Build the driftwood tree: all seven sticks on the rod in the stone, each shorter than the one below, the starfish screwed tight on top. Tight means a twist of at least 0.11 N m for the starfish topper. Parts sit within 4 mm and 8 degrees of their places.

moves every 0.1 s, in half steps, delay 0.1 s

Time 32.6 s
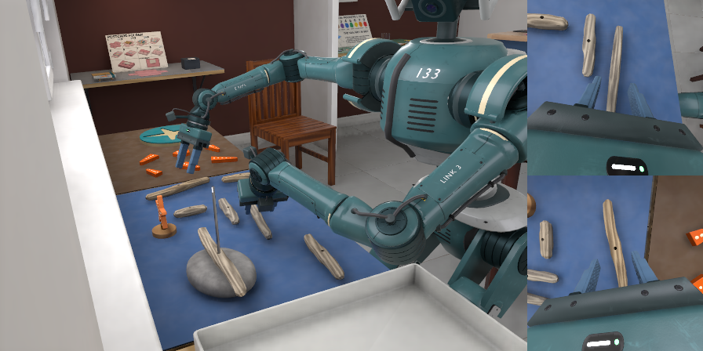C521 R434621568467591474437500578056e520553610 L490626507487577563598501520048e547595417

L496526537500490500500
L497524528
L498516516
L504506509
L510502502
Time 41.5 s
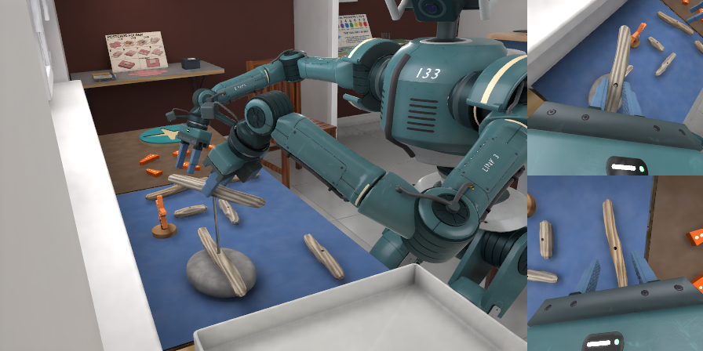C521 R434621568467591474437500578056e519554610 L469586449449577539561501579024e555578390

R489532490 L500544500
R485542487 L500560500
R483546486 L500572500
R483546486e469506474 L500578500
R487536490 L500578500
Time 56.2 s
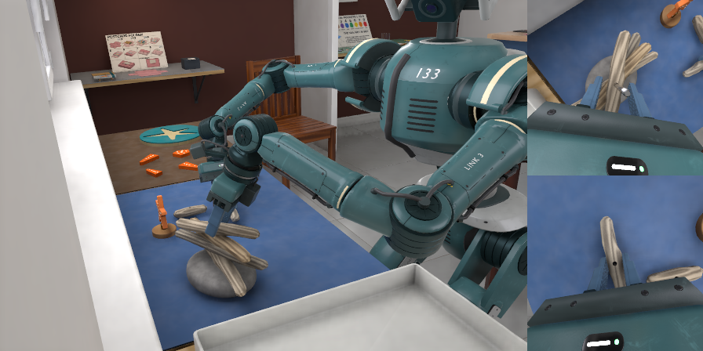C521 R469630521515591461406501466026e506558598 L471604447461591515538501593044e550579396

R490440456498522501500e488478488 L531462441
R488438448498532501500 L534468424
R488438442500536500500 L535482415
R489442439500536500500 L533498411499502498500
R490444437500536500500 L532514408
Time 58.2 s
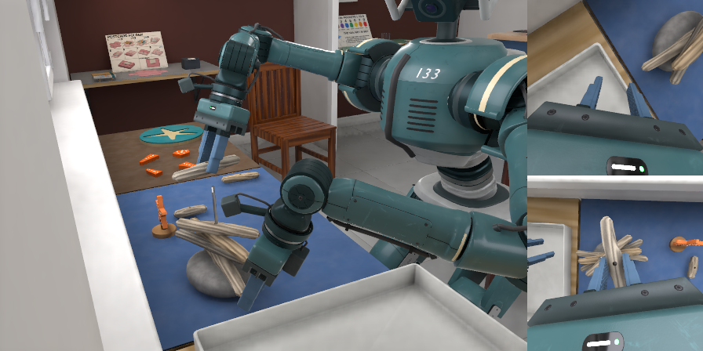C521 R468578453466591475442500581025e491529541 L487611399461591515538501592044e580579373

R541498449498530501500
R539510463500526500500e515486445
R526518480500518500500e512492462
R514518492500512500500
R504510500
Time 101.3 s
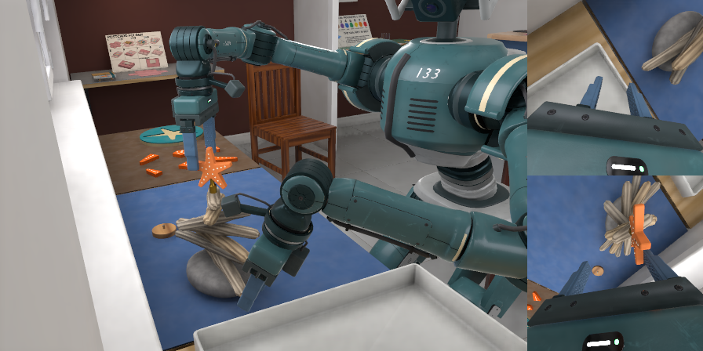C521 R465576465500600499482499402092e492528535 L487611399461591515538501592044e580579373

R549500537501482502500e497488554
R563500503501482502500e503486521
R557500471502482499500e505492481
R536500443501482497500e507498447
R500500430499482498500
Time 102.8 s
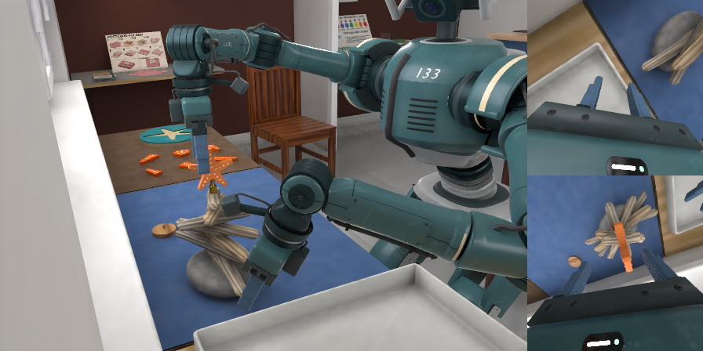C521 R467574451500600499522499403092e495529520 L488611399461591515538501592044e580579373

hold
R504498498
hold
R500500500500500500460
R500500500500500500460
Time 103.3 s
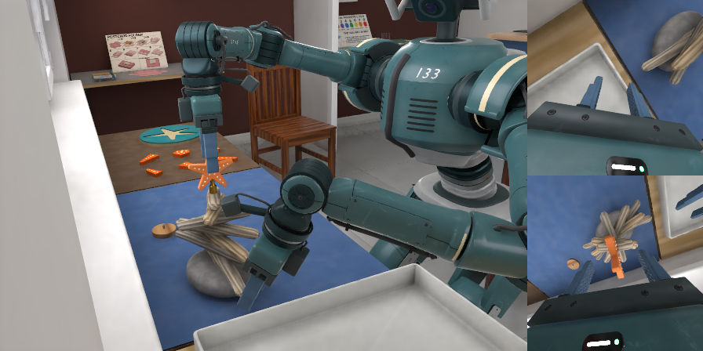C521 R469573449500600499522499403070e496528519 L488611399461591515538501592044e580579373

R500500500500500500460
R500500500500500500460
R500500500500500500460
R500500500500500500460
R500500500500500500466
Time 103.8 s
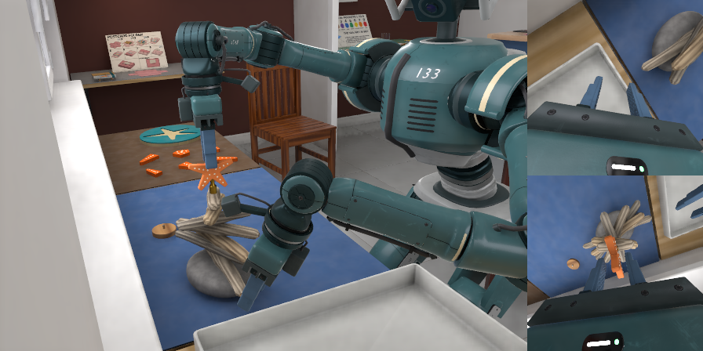C521 R469573449500600499522499403025e496528519 L488611399461591515538501592044e580579373

hold
hold
hold
hold
hold
R499504503500516500500
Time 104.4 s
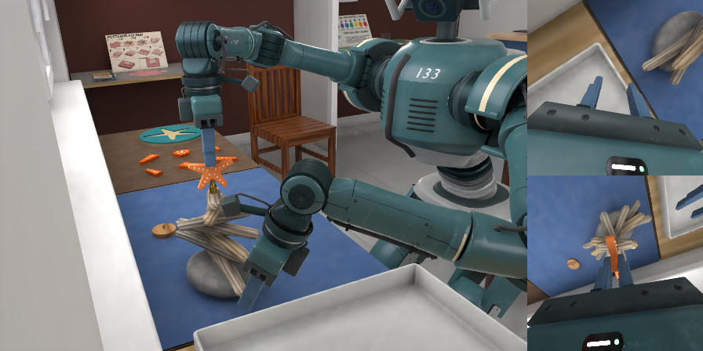C521 R469573449500600500522500403011e496528519 L488611399461591515538501592044e580579373

R499506503500536500500
R499506503499568498500
R499508503499596498500
R499508503499610498500
R499508503499612498500e502488505
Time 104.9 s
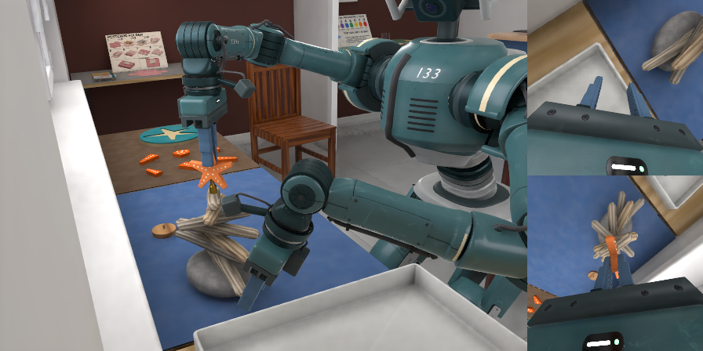C521 R469573449499600500458500409011e496527519 L488611399461591515538501592044e580579373

R501508502499602498500
R501508502499588498500
R501508502497554499500
R499506503497522499500
hold
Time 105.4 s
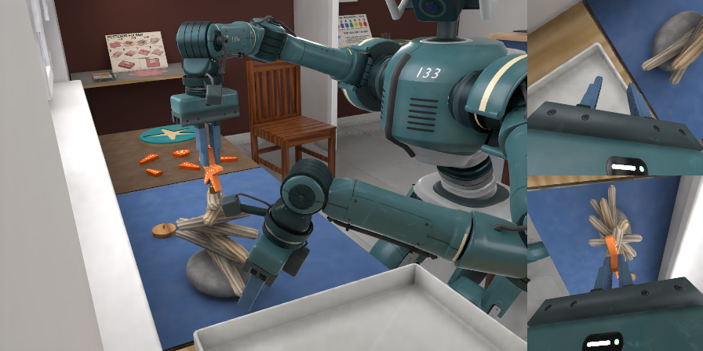C521 R469573450499600500414499450011e497525519 L488611399461591515538501592044e580579373

R500508500
R500508500499502498539
hold
hold
hold
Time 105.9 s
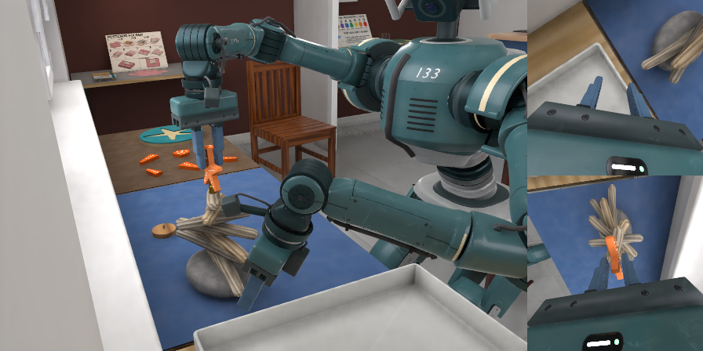C521 R469574450500600500413500450033e497526519 L487611399461591515538501592044e580579373

R502498499498500501500
hold
R500498500
R500490500
R499478503
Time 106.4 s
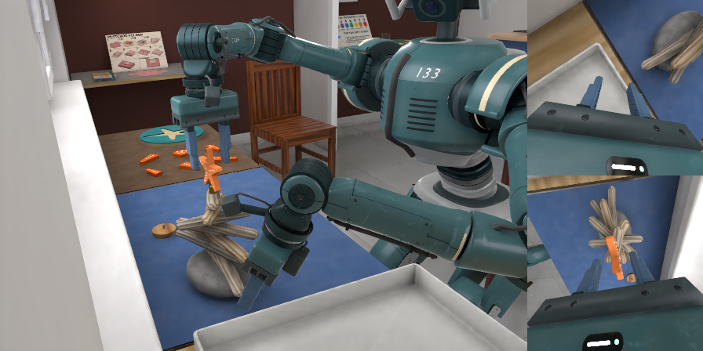C521 R469574450500600499413499450050e497525520 L487611399461591515538501592044e580579373

R501456506
R499438513
R498428531
R498428551
R497446563
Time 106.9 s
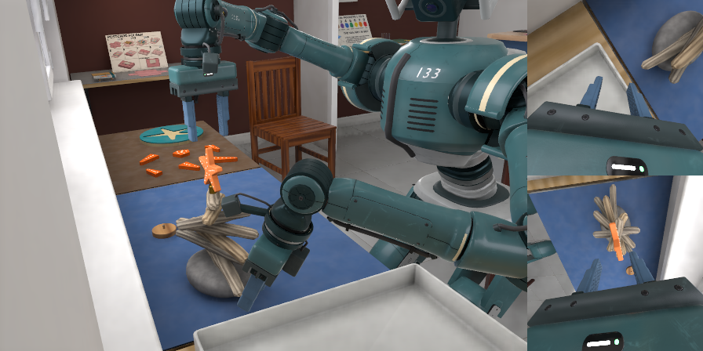C521 R469558456499600499413499450050e498518524 L488611399461591515538501592044e580579373

R497468563
R498486549
R498492531
R500496515
hold
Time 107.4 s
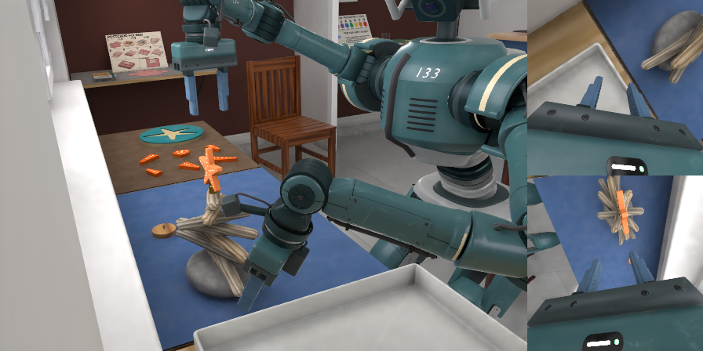C521 R469553467500600499413499450050e497516535 L488611399461591515538501592044e580579373

hold
hold
hold
hold
hold
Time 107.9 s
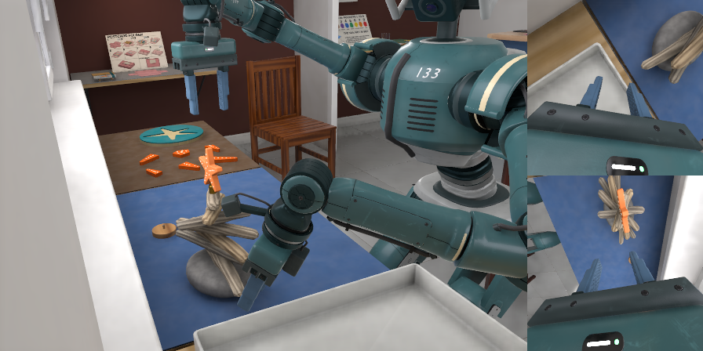C521 R469553467500600499413499450050e497516535 L488611399461591515538501592044e580579373

hold
hold
hold
hold
hold
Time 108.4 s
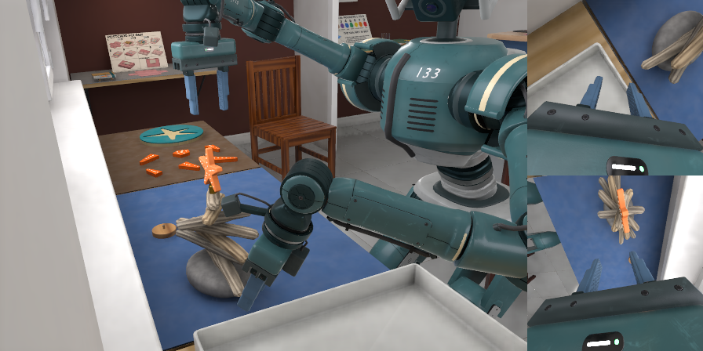C521 R469553467500600499413499450050e497516535 L488611399461591515538501592044e580579373

done
